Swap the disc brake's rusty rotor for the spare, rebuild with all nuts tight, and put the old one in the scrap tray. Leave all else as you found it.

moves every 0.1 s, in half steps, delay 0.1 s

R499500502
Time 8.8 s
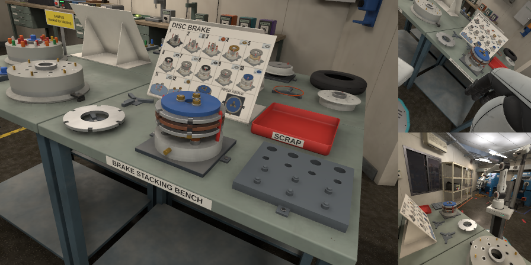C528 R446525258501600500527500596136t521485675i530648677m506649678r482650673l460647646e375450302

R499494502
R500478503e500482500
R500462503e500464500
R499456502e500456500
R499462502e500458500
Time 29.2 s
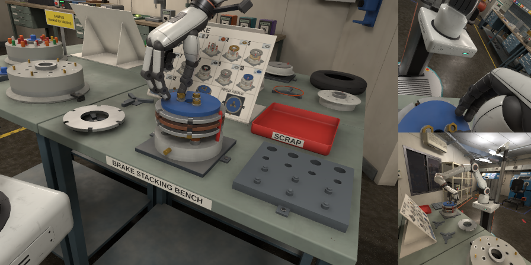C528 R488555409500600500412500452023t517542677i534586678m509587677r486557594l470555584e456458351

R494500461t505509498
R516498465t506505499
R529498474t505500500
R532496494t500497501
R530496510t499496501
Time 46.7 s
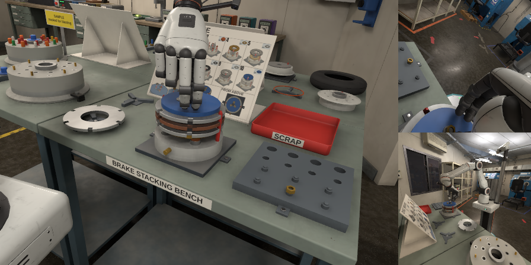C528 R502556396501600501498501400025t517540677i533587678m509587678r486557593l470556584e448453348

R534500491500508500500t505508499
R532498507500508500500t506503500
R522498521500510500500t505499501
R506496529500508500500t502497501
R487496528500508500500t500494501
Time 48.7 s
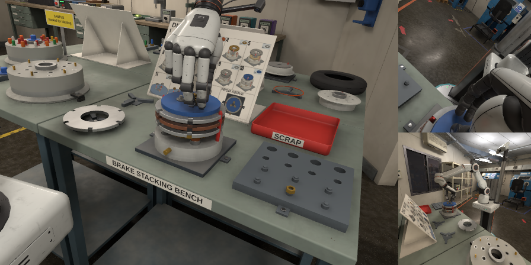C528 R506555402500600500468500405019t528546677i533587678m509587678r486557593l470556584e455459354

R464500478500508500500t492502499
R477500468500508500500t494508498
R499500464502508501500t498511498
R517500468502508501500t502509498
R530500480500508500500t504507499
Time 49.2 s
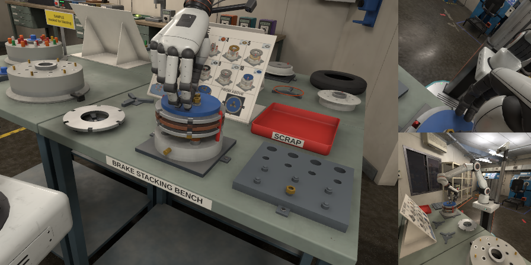C528 R500556396500600501461501408019t515546676i533587678m509587678r486557593l470556584e453456350

R535498493498508499500t506502500
R529496511500508500500t506498501
R517496525500508500500t503496501
R500496530500508500500t501493502
R483498530500508500500t498493502
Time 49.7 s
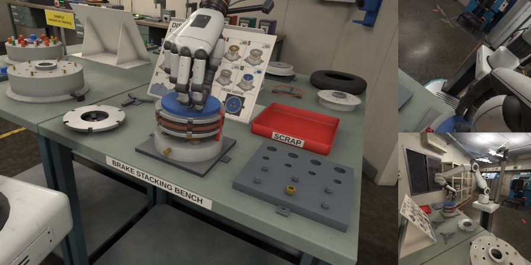C528 R507555398500600500454500411013t525552675i533587678m509587678r486557593l470556584e458460353

R469498519501508498500t496494501
R459500505501506498500t493496501
R461502486500506500500t492501499
R471502471502508501500t494507498
R492500464502508501500t499509498
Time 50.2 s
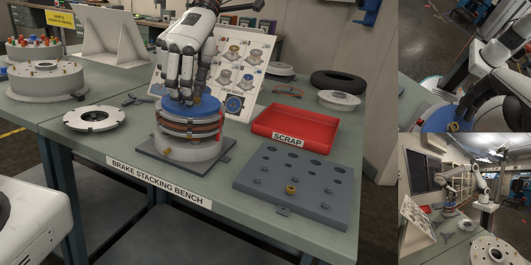C528 R499555401501600500448500415026t518539678i533587678m509587678r486557593l470556584e455458352

R510500463500508500500t502508499
R526500475499508502500t505507499
R536498489499508502500t507502500
R532498507500508500500t507498501
R522498521500510500500t504495502
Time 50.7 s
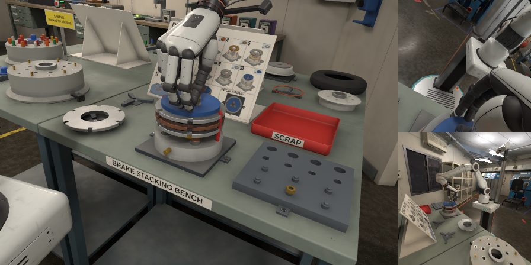C528 R504555396500600500441500419012t521554675i533587678m509587678r486557593l470556584e458458350

R505496531500508500500t502492502
R492498531498506499500t499494501
R494500525496504502500t497495501
R503502520492502507500t495498500
R507504510494500505500t496500500
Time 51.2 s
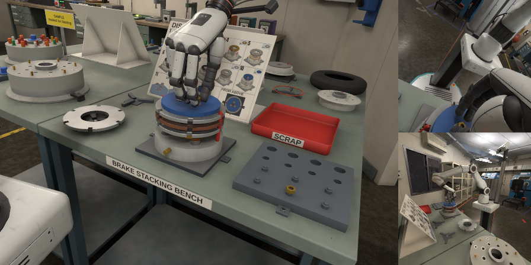C528 R505555403498600497436497423020t524545677i533587678m509587678r486557593l470556584e463465357

Rt498501499r500500501
R498498496t500502500
hold
hold
hold
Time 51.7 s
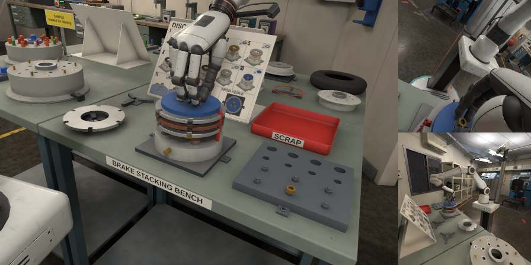C528 R506555404496600495437494423019t521547677i533587678m509587678r486557594l470556584e463467358

R498498499500494500500t500505500i500496500m500495500
R498498499500488500500
R498498499500484500500t500505500i500496500m500495500
R498498499500476500500t499500500i500496500m500501500
R498498499500440500500t500504499i500501500m500498499
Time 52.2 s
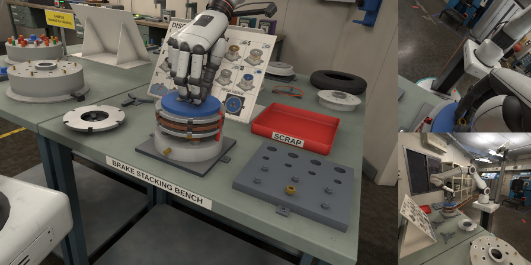C528 R506555404497600495447494415011t522550677i534582678m509583678r486557594l470556584e462466359

R496498499500404500500t500508497i500499499m500496498r500500497l501500498
R493496500500386500500t501511497i499498499m500494498r500500496l501501496
R493496500500382500500r500500496
R494496498500386497500r500500496l501501496
R494494495500390497500r500500496l501501497
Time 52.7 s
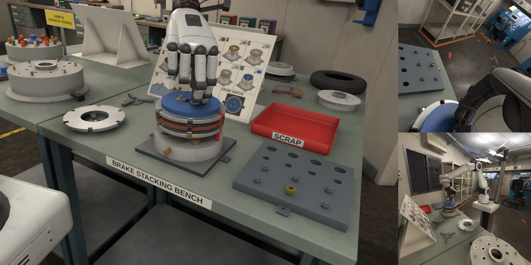C528 R506555404502600495545495411009t522551677i533580677m509583678r486557589l470557580e444453350

R494494495501392498500r500501496l500501497
R495496494501396498500r500501496l500501497
R495496494501422498500
R496492495501456498500t499509497r500501496l500501497
R499488494501478498500
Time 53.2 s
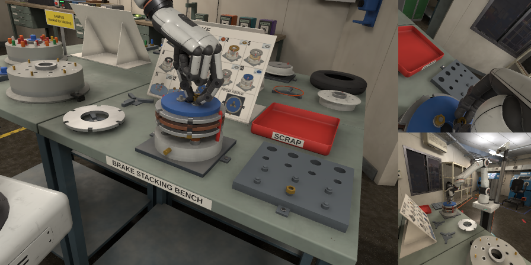C528 R505554404506600498595494469009t523552677i533581677m509583678r486558583l470558575e432442328

R501484498501488498500r499501497l500501497
R512478494502502501500
R530476483502522501500t499506498r499502498
R560478470500540500500t498505499i500499500m499495498
R587488457498556499500r500502499
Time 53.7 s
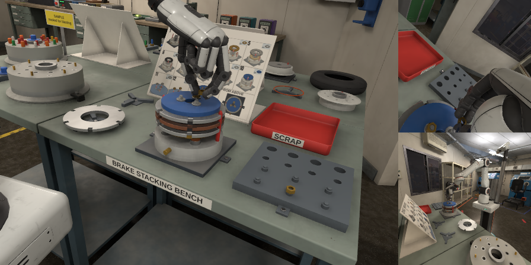C528 R511549400505600498591494460009t522552677i533581677m509583678r485560580l469559572e434442328

R602506449498564499500t499507498
R608526445500564500500t500509497i500499499
R598556448498556499500m500494497
R579584457498544499500t499509497i500497499m500493497
R563598465498532499500
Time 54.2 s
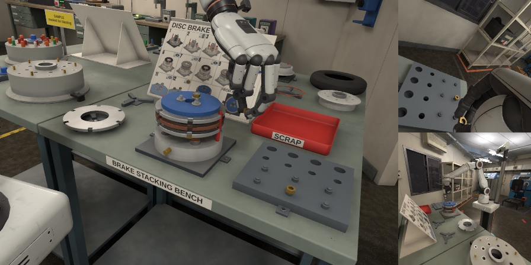C528 R538560387502600496558495419008t522552676i533581677m509583678r486561579l469559572e453452343

R551594471500524497500
R539576477500520497500
R529556481500514497500
R518534489500508497500
hold
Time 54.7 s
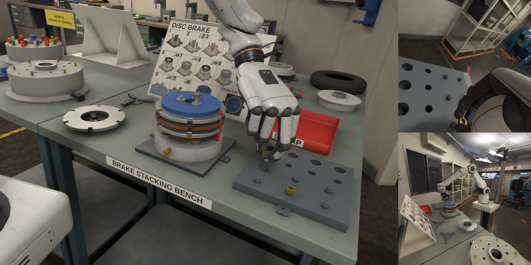C528 R548579382502600495543494410008t522552676i533580677m509583678r486561579l469559572e466463351

hold
Rt499506499i499500500m500494498
hold
hold
Ri500499500
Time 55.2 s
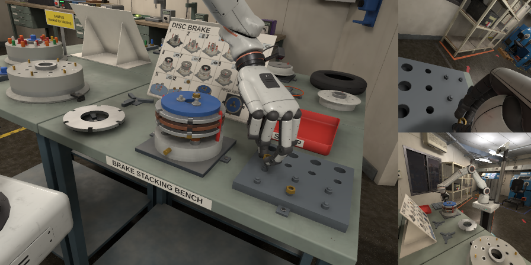C528 R548579382503600495543494410009t521551677i533580677m509583678r486561579l469559572e466463351

hold
hold
R495508496
R494518495t500508497
R495518496
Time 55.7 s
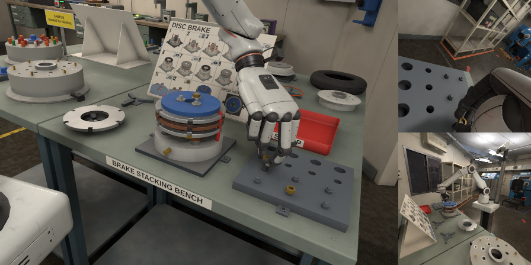C528 R548581382503600495543494410009t522552677i533580677m509583678r486561579l469559572e466463351

R497514498
R498510499
R498508499
R498504499
R498504499
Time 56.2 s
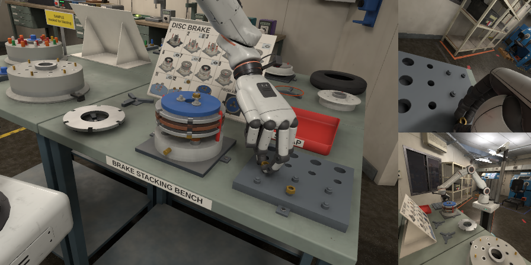C528 R548584382503600495543494410008t522552676i533581678m509583678r486561579l469559572e467464352

hold
Ri500498499m499493497
Rt499508498i500497499m499492497
hold
Rt499506498i500498499m500494497
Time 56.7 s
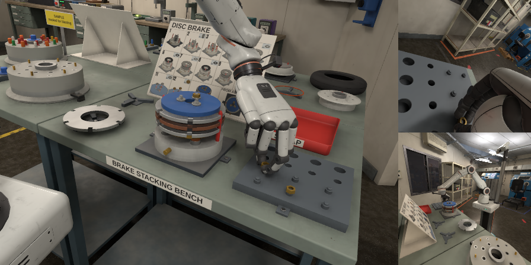C528 R548584382503600495543494410008t522552676i533580677m509583679r486561579l469559572e467464352

Rt500502499i500499500m500498499
R497500498t500499500i500501500m500501500
Rt500499500i500502500m500501500
Rt500498500i500503500m500502500
R498500499t500497500i500503500m500502500
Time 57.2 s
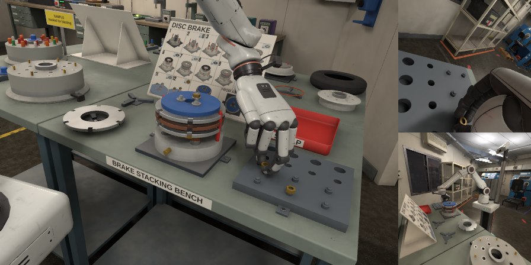C528 R548584382503600495543494410011t522552676i534582677m509586679r486561579l469559572e467464352

Rt500496500i500503500m500502499
Rt500495501i500501500
Rm500501500
R498496499t500495501
R498490499
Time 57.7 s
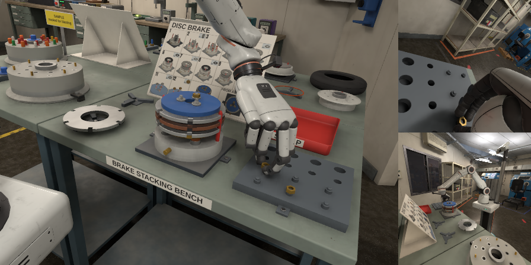C528 R548584382503600495543494410017t522548676i534584677m509588678r486561579l469559572e467464352

R497470500500502500500r501500500l499500500
R493444502t499500500i500501500m500499500r500500504l500498505
R484416511500506500500r500498505l500498504
R475398517502510501500i500502501r499497510l502497508
R469388522502512501500t500501500r500499506l501500505
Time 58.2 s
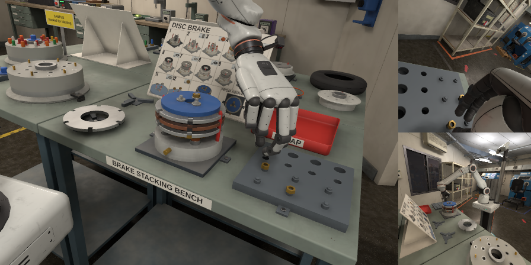C528 R545567384502600495539495408019t521546677i534586678m509587678r486559586l469557577e462459349

R461388529502516501500r500500505l500501504
R444408546502522501500r500500503l500500502
R423438560502526501500r500500503l500500502
R409470572502528501500m500499499r500499502
R404490576502530504500r500499502l501499502
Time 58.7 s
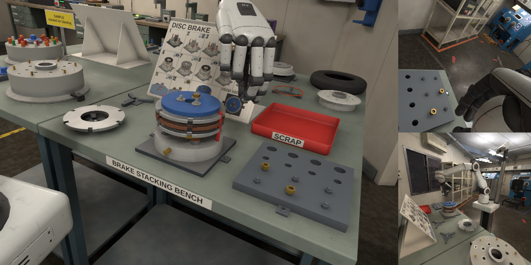C528 R527546398502600498519497402019t521547677i534587678m509587678r486558592l469557583e455457351

R405504574502530504500l501499501
R413510567503528502500l501499501
R428518554503522502500
R448520536503514502500
R474514518503508502500l500500501
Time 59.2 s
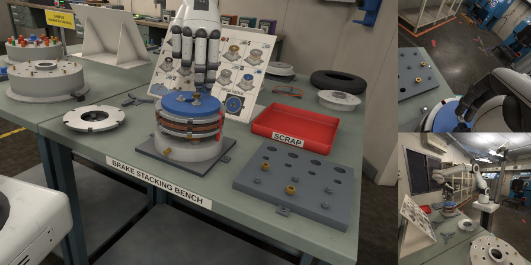C528 R506549415501600499497499400018t521547677i534587678m509586678r486557593l470556584e453463361

hold
R500500497
hold
hold
hold
R498510499
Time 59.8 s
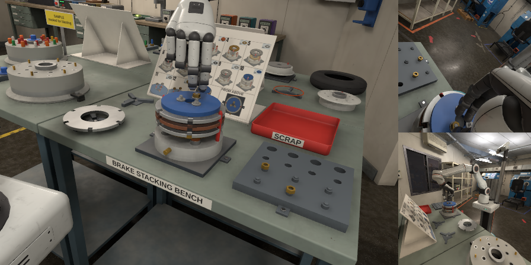C528 R505550415500600500496500400018t521547677i534587678m509586678r486557593l469556585e453463361

R498520499
R498524499
R500518497
R500514497
R500510497
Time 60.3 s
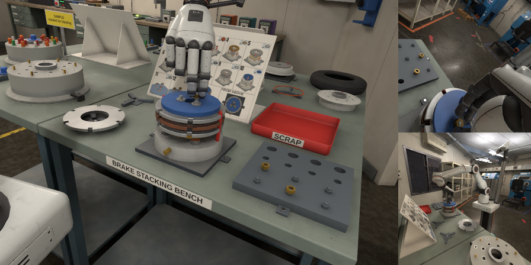C528 R505555416500600500496500400018t521547677i534587678m509586678r486557593l469556585e453464362

hold
hold
R498500499500494500500t500502500i500496499m500498500
R500502500500488500500t500505500i500494499m500496500
R497502500500484500500i500494500m500496500
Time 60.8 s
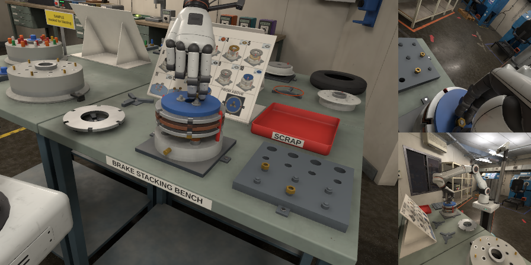C528 R505556416500600500499500400016t521548677i534584678m509585678r486557593l469556585e453464362

R497502500500476500500t500505500m500501500
R498502499500444500500t500502499i500501500m500498499l501500499
R497502498500410500500t500508497i499498498m500495498r500500497l501500497
R492500497500396500500t500514495i498494497m500489496r500500496l501500496
R492500497500394500500t499518494i498492497m499489496r500500496
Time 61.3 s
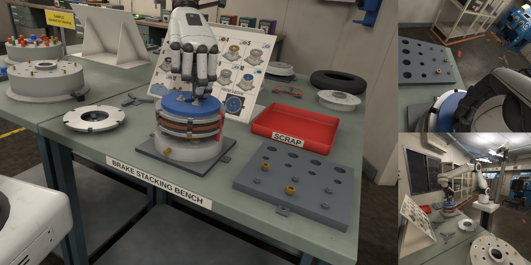C528 R505556416500600501550501413007t525554675i533581677m509584678r486557592l470556583e443454352

R494500495500396500500r500500496l501501496
R495500494501400498500t497517494r500500496
R495500494501436498500t496516494r500501496l501501497
Rr500501496l500501497
hold
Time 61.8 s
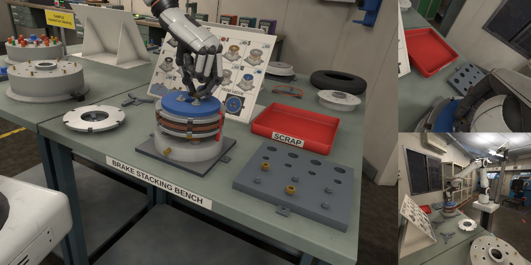C528 R504556416500600500597500474005t525555675i533580677m508583678r486557586l470557578e435445335

Rt496516494i499492497m500490495r499501496l500501497
R499500494t496513495i499494498m500492496
R508496493t499505498i499498499m500497498r500500499l501500500
R518490489500500500500t500499500i500501500m500501500r501500502l500499502
R519490477i500502501
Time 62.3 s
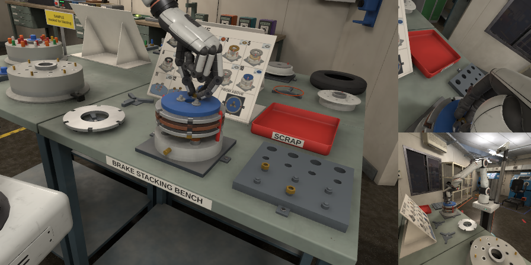C528 R505556416500600500596500474007t525552676i533579676m508582677r486558582l470558575e436445335

R518494466t500502499i500504501m500504501
R525500466t497505498i500503500m500503500
R535504476t496510497m500502500
R538508496t498515496
R534508518t504516496
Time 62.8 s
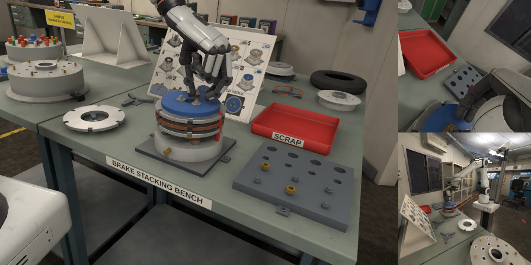C528 R511555410499600500596501474018t520545677i533583677m508586678r487558584l469557576e437444333

R516504532t505508498
R499498534t502499500i500501500r499499503l501500502
R482494524t499493502i500502500l500500504
R470494513t497492503i500503501m501500500l500500504
R468494493t497494502r500500503l500500504
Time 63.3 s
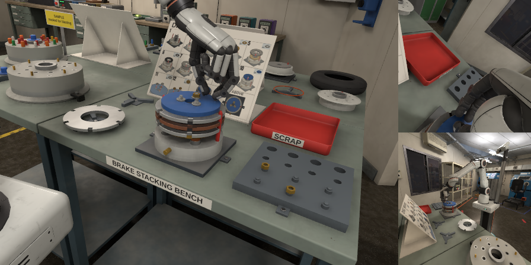C528 R512555417500600500596500473012t524551675i533585677m508586678r486557587l469557579e438446338

R472496477t497495501r500500503
R486500465r500500503
R503504460t495496501r500500503l500499501
R518508466r500500503
R530512480t495501500l501499501
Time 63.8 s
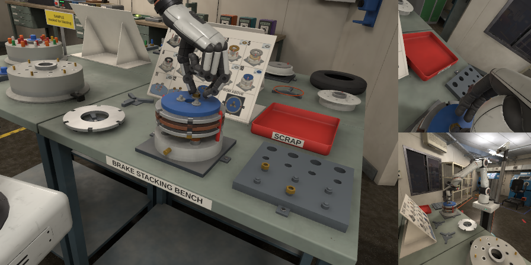C528 R508554412500600501596500474021t522543677i533586678m509586678r486557591l469557583e435444332

R533512499t499503499l501499501
R529504519t502504499
R515500531t505504500
R501498536t508501501
R483496530t508497502
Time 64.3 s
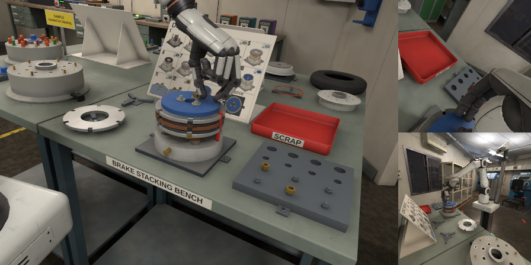C528 R514556414500600500596500474014t518551675i533586678m509586678r486557593l470556584e439446337

R469496515t505495501
R465494494t502493502
R471496476t499495501
R487498468t497497500
R501502461t494498500
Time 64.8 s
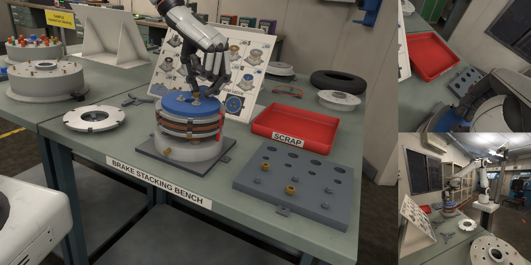C528 R507555415501600500596500474019t527545677i533586678m509586678r486557593l470556584e435444334

R519504467t493501499
R533504479t494506499
R537504500t498509498
R531502518t502510498
R516498532t505508499
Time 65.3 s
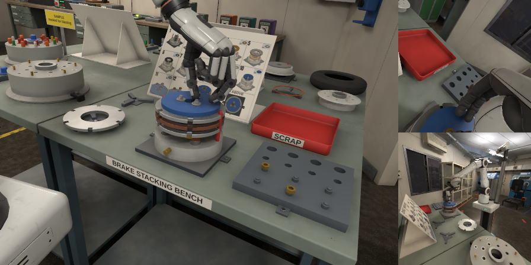C528 R513556411500600500596500474020t515545676i533586678m509586678r486557593l470556584e438445334

R500496537t507503500
R481496529t506498501
R470496513t503497501
R468496493t501494501
R472496477t498494501
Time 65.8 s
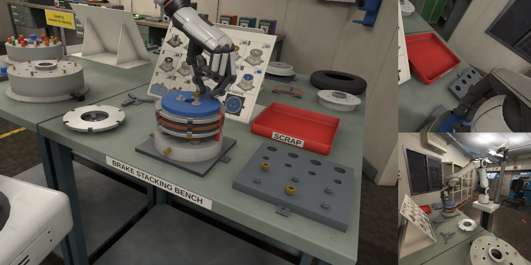C528 R510555417500600500596500474014t525551676i533586678m509586678r486557593l470556584e437446337

R487498468t496495501
R501502461t493496501
R519506464t491500500
R534506478t492505499
R537504500t497508498
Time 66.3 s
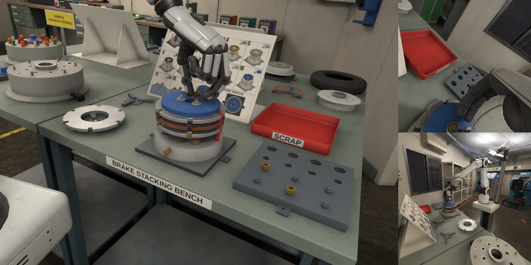C528 R509555410500600500596500474026t519539678i533586678m509586678r486557593l470556584e436444332

R531500518t502508499
R515498531t505507499
R500498537t508503500
R481498529t507498501
R469496515t505495502
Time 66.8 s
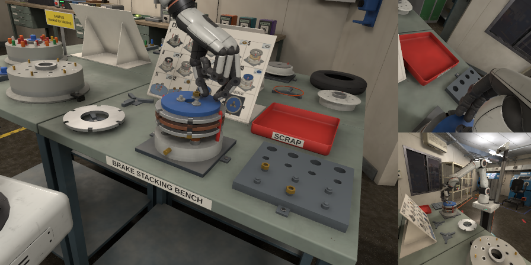C528 R514555416500600500596500473012t520553675i533586678m509586678r486557593l470556584e438446338

R466494495t502493502
R472496477t499492502
R486498465t496493501
R500502460t493494501
R518504466t491500500
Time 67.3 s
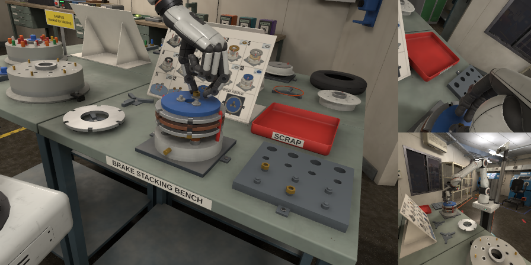C528 R507555414500600500596500474024t528541678i533586678m509586678r486557593l470556584e435444333

R533502479t493505499
R537500500t497508498
R533500519t501510498
R516498532t505509498
R500496537t508505500
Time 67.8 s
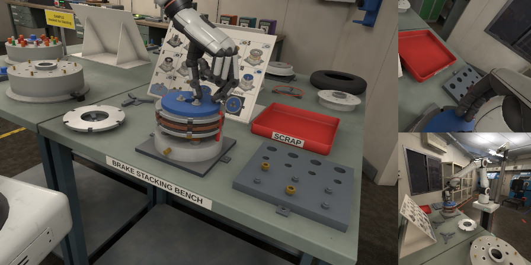C528 R514555412500600500596500474016t514548675i533586678m509586678r486557593l470556584e438445336

R481496529t508499501
R471496516t505496502
R468496496t503492502
R472496477t499492502
R486498465t497493501
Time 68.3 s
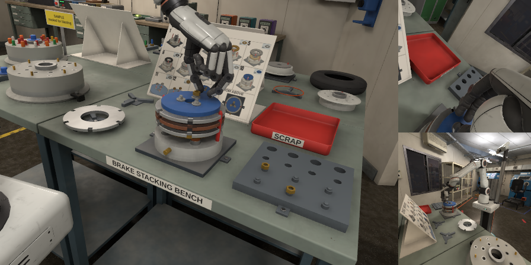C528 R508555417500600500596500473015t527550676i533586678m509586678r486557593l470556584e436445335

R501500458t493495501
R518504466t492500499
R531504481t493506499
R536502502t497509498
R533500519t501509499
